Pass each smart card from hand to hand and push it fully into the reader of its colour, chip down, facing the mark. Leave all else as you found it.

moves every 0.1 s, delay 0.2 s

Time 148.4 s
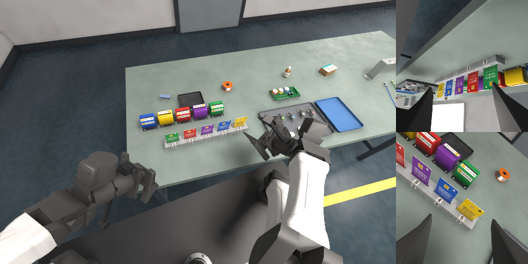C557 R549632340463561570568467565075 L464638292549563560416517551075

hold
R500500501501499498500
R500499504503497495500 L500500500500500500495
R501498507506493491500 L501500501
R502497510509489486500 L504500503500499500500
R503495513513486481500 L510501510500496501500
R503493516516484478500 L519503518499493502500
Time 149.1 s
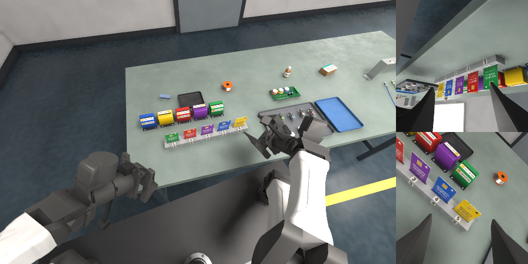C557 R549632342463561571562459567075 L464638292549563560416517551070

R503493518518483476500 L531504529500489503500
R502493518518482475500 L541505538501484504500
R503494518517483475500 L547507543502479504500
R503495518517483475500 L548511545502477505500
R503495518518483474500 L550514546504476506500
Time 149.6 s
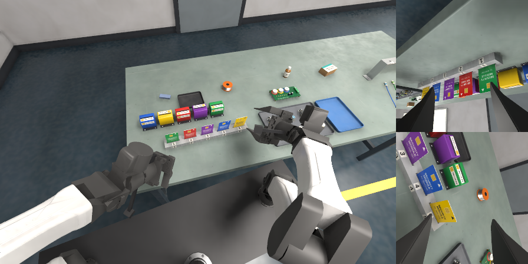C557 R550631349464555575522426564075 L476642304534566567407512535070

R502495518518484474500 L552516546505475506500
R502495518518485475500 L552517543507476506500
R501494519518484474500 L550518542508476506500
R502494519519485474500 L542518536508479506500
R502494519519485474500 L534518529508483506500
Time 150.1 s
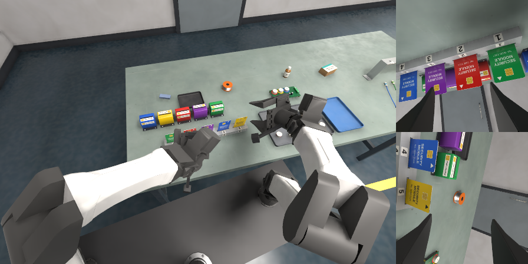C557 R550630356464548580473412540075 L501647327498560580400504495070

R503495518519486474500 L523515519506488505500
R502494520519486474500 L515512512504492503500
R502494520519487474500 L507508506
R502493519520487474500
R502494518520488474500
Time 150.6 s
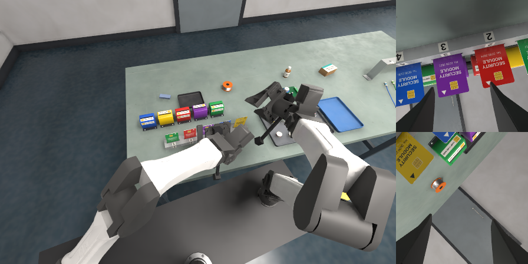C557 R551629364462539584432427503075 L514652339477551583404501472070

R502497517519488474500
R501499517519489474500
R501500518519490474500
R501500517520490474500
R501501515519491474500
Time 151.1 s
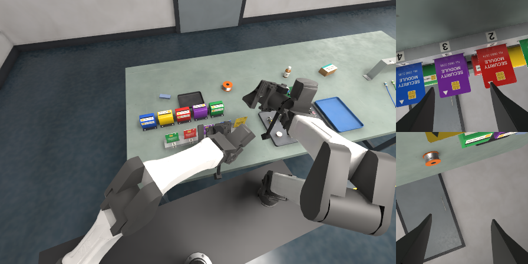C557 R551627372459528587411466469075 L514652339477551583404501472070

R501501515519492474500
R500500515520492475500
R501500514519493476500
R500500511517495479500
R499500509513496484500
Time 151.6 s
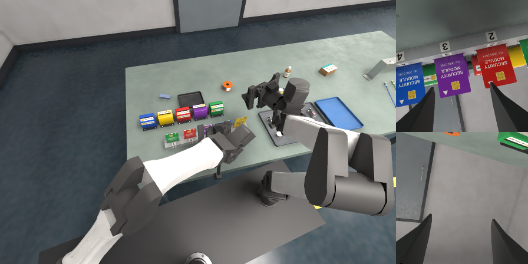C557 R552626380456517588414519453075 L514652339477551583404501472070

R499501505508498489500
R500502503504499494500
hold
hold
hold
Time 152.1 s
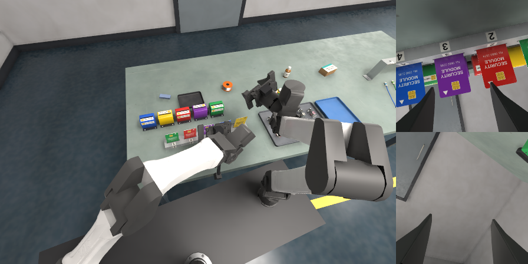C557 R552625383455511589422543455075 L514652339477551583404501472070

L498499503499501500500
L496494506498503498500
L498490508495507495500
L498485510493509493500
L500478515493510491500
L501477518495510490500
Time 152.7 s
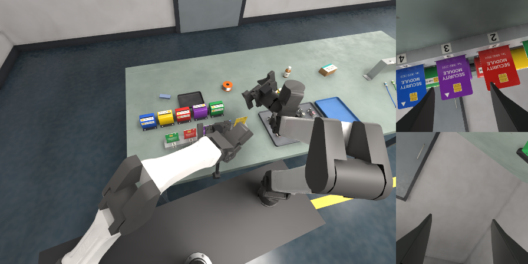C557 R552625383455511589422543455075 L513652341481554582403501476070

L502487520496509492500
L502499520497506495500
L503506520499503497500
L503513519
L501518517
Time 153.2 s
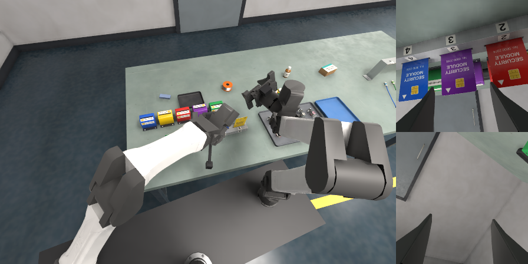C557 R552625383455511589422543455075 L513649348499564577401510490070

L499521515
L498518512
L499513509
L500507506
L500504504500501500480
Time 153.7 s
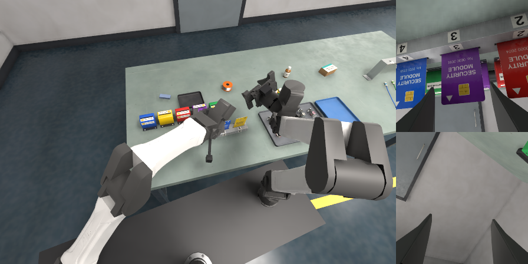C557 R552625383455511589422543455075 L513654356500564577401511491070

hold
L500504502
L499505501499500500496
hold
hold
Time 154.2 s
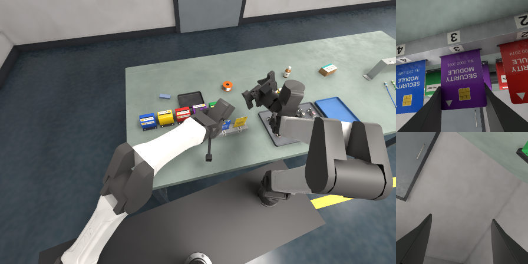C557 R552625383455511589422543455075 L514654357501564577401512491052

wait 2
L500504501499500500518
L500503501
L500500499500500500500
L500497495
L498493490
L499484483
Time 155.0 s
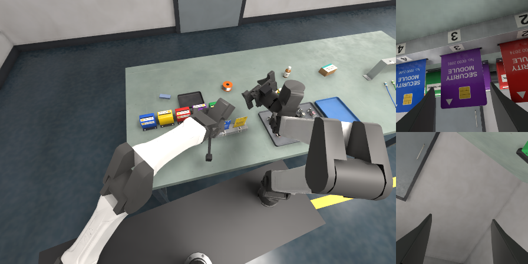C557 R552625383455511589422543455075 L514654356501564577401512492070

L501472477
L502462473502500499500
L501462471
L499468472
L497481478500499500500
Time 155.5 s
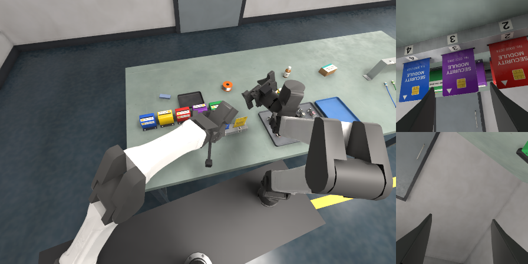C557 R552625383455511589422543455075 L514647347501565576401510492070

L497491485
hold
L498495495
hold
hold
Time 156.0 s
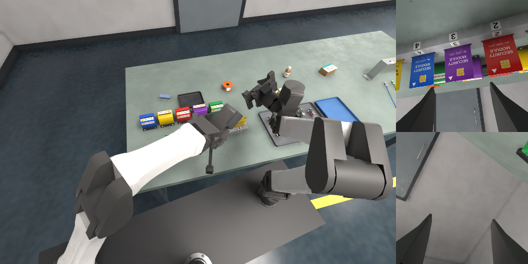C557 R552625383455511589422543455075 L514642340500565576401510492070

L502499500502498500500
L505505503504496500500
L508507507507493500500
L510510510510490501500
L510513511512488501500
L509515511513487501500
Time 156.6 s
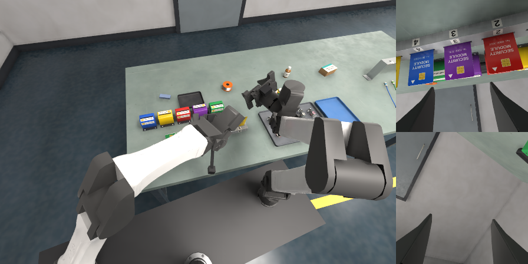C557 R552625383455511589422543455075 L515642341497561579401511488070

L506514513511488501500
L503511517509491501500
L500510520
L498512521
L495513523501499500500
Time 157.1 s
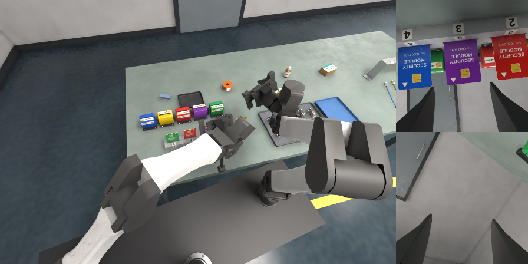C557 R552625383455511589422543455075 L517648346480548586405512472070

L494514523
L495513519
L497511514
L499509509
L500507505499500500480
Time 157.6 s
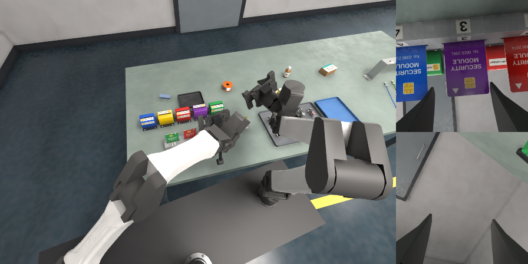C557 R552625383455511589422543455075 L515652356478544587406513469070

hold
hold
hold
hold
L500506502499500500490
hold
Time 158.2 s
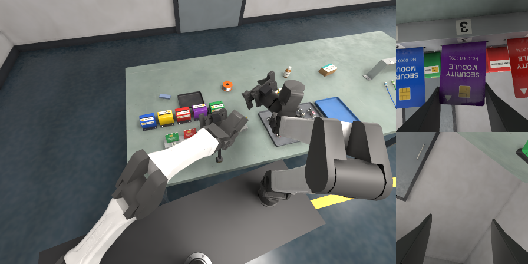C557 R552625383455511589422543455075 L514653358478544587406513469055

L502506501500501500500
L501506501500501500493
L500506502
L501507500499500499504
L501505501
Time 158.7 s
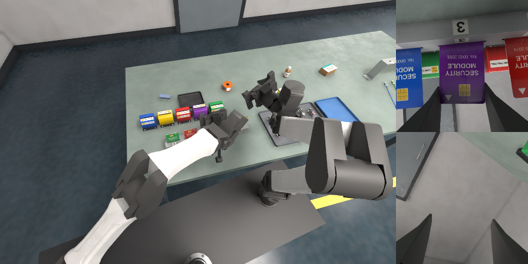C557 R552625383455511589422543455075 L514652358478544587406512470054

L501496502500500499500
R500502499500500499495 L502487503
R502497499501500499500 L501482503501500499500
R505490499502500500500 L500478503501500498500
R507478498504500500500 L495474501499500497500
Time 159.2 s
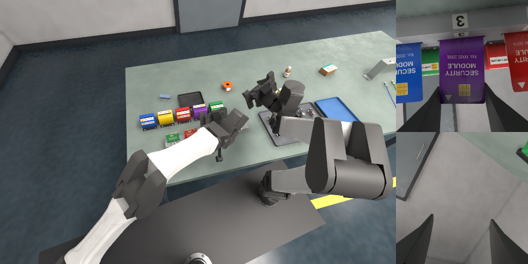C557 R552625383455511589422544455070 L514650358478544587406512469054

R509466496506501499500 L490462499498500493500
R503453491509499498500 L482449496496500488500
R494449483511496498500 L473441493493500484500
R476458472511491497500 L464439491490500481500
R460472464510487497500 L460442490487500477500
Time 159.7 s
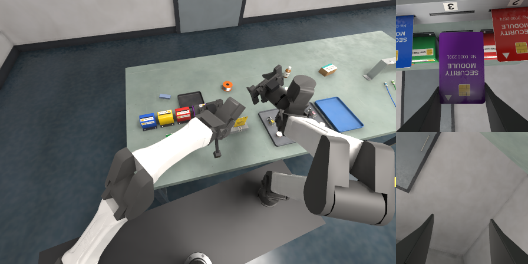C557 R554612380455504589423548458070 L510638357482551584407518469054

R448486460510483497500 L458445488485500474500
R443498460508481497500 L459447487484501472500
R440508461507479497500 L461453486484501471500
R439514463506477498500 L463458486484500470500
R440520466504476498500 L464468487483500470500
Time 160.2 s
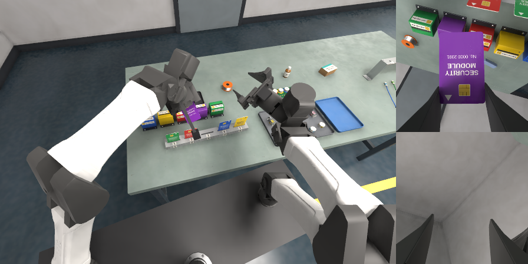C557 R533601363434492575436559450070 L491613354508571570420546462054

R440523467504476498500 L465475489484501470500
R438524467504476498500 L467482493485501470500
R437524467504476498500 L468491495486501470500
R442518472505479499500 L471506496483501470500
R450513477505482500500 L473520498482502471500
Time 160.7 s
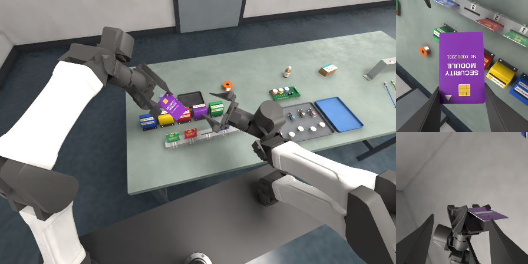C557 R502611347410490542462564433070 L474604350546575548448567447054

R465509483504487500500 L476529500483504472500
R477503490503492501500 L478537501484504473500
R488499495503496501500 L481539500486504476500
L484534500488503481500
R497496500 L489522500492502488500
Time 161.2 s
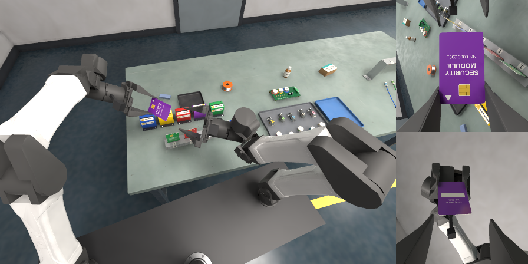C557 R484617338403489519478567429070 L462615349579554527476569431054

L494513499495501494500
L497507499
hold
hold
R494498503500500502500
R489500504500501502500
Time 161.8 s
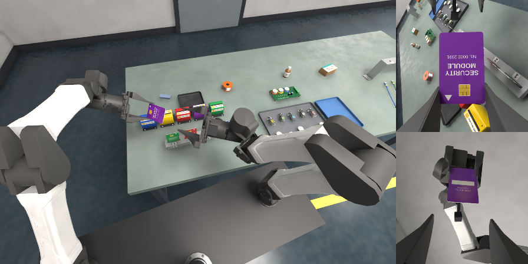C557 R484617337402489519479567429070 L459621349587545521484566426054

R483501506499502503500
R478500507500503504500
R473500510500504505500
R470500510500503504500
R472499508
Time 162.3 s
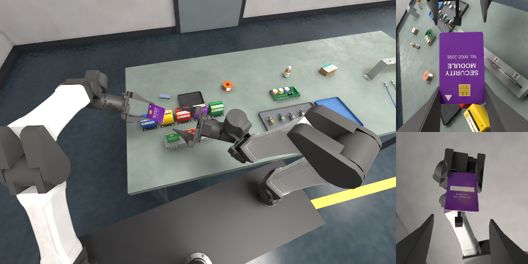C557 R478618339403486521475566429070 L459621349587545521484566426054

R475499506500501500500
R480499504
R484500503
R490501503
R494501502
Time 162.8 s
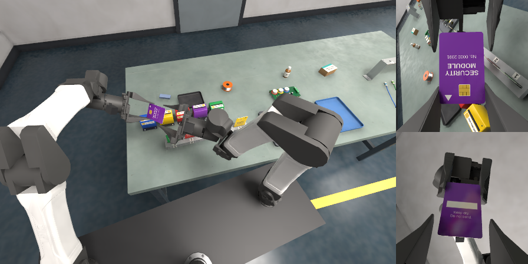C557 R467618343404484524471565430070 L459621350587545521484566426054

hold
hold
R497502501500500499480
hold
R498501501
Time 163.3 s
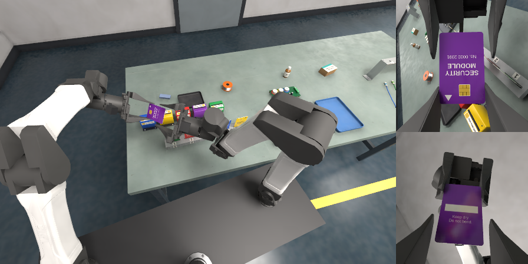C557 R464618343404483524471565430070 L459621349587545521484566426054

R498502500500500499495 L500506499498500498500
hold
hold
hold
R499500501500500500500 L500503500499500499516
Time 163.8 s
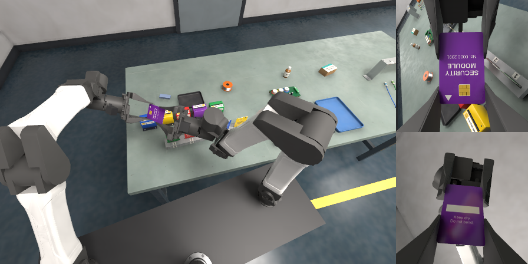C557 R464618343404484524471565430054 L459622349587545521484566426054

hold
R501500501 L498501500
R503501500 L496499500500500499500
R507502501499501500500 L490496499
R512504503497503499500 L484493499500500500500
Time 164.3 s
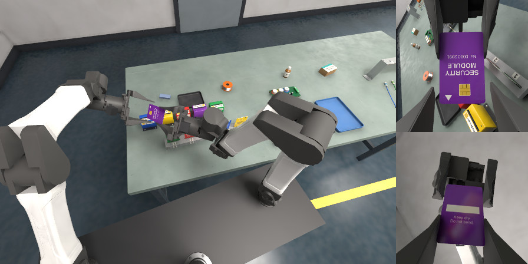C557 R465618343404484524471565430054 L458622349587545521484566426070

R517505507493507499500 L480490498
R519505510489511498500 L480490498
R521505517484515498500 L486492498502500501500
R521505522480519497500 L494496499504500505500
R522508525477521496500 L505506497505501511500
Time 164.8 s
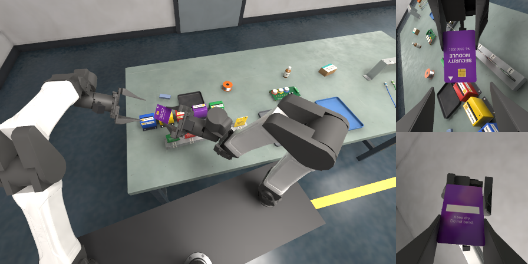C557 R471621347407490536465558426054 L451618348586545522484566427070

R521509526477522496500 L513512493508503517500
R521509526477523496500 L520515489512504523500
R521509525476523496500 L523515488515505527500
R522512525476523495500 L523516489517504529500
R523516525476523495500 L522518492516504530500
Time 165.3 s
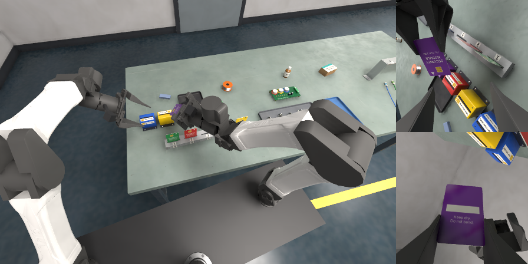C557 R481628358426519565442532425054 L456625345573564524464566434070

R522517525476524494500 L520519492516504531500
R523517524475524494500 L519517493516504531500
R523516523475523494500 L519515492516504530500
R525516522475524494500 L520515492516504530500
R524515521476523494500 L519519492516504530500
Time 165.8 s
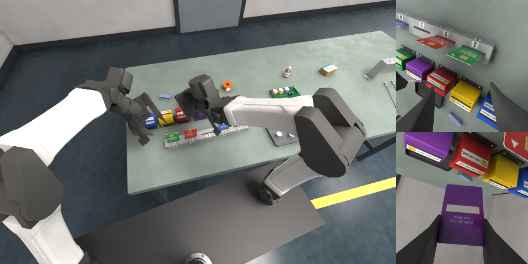C557 R492636369456554572419511443054 L467635341537585538429552453070

R523514519478522495500 L517523492515504530500
R520511517481519496500 L516520493513504528500
R516509514484515496500 L516513495512504524500
R510506509489510497500 L514511497509504517500
R505504505494506499500 L509513496505503512500
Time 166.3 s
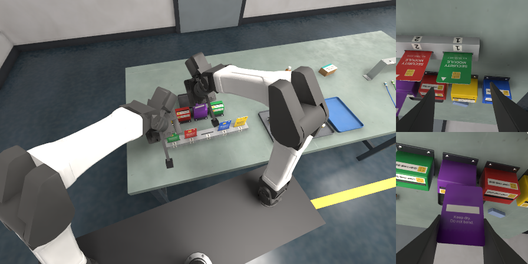C557 R502643378485580557404502471054 L475644338497582557408520466070

R503503502497503500500 L504513496
R501502502 L501510497500501504500
hold
hold
R498501507499501502500
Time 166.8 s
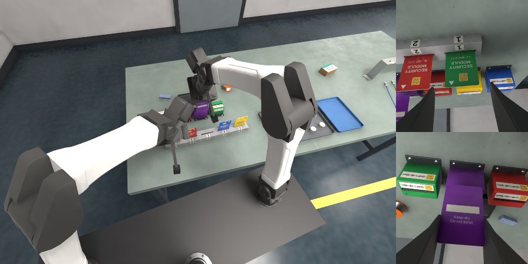C557 R504644379490585552403502478054 L479646337489577563405511470070

R497500512500501504500
R496499516500501506500
R495499518500501508500
R494499521500500509500
R494499520500500508500
